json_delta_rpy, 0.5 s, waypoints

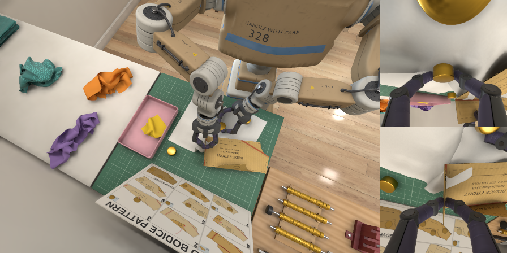R 514 -172 860, 34 5 -94, -13 99 0, 0, tips 0 -5 145, 0 7 146. L 399 -124 798, 34 -51 -79, 83 55 0, 28, tips 0 23 145, 0 -22 146. Base. Camera 674 -141 1522, -32 -15 -94, -24 97 -7

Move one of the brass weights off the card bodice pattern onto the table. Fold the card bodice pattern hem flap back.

{"right": {"position": {"x": 10.4, "y": -6.1, "z": 13.0}, "rotation": {"roll": -0.2, "pitch": 0.0, "yaw": -8.0}, "thumb": {"thumb_x": 0.0, "thumb_y": 19.1, "thumb_z": -10.4}, "index": {"index_x": 0.0, "index_y": -29.4, "index_z": -18.4}}, "left": {"position": {"x": -0.3, "y": -0.3, "z": -2.6}, "rotation": {"roll": 0.2, "pitch": 0.0, "yaw": 0.0}, "grip": 0.11, "thumb": {"thumb_x": 0.0, "thumb_y": -20.2, "thumb_z": -8.1}, "index": {"index_x": 0.0, "index_y": 29.7, "index_z": -13.3}}, "base": {"forward": 0.1, "left": 0.3, "turn_left": 0.0}}
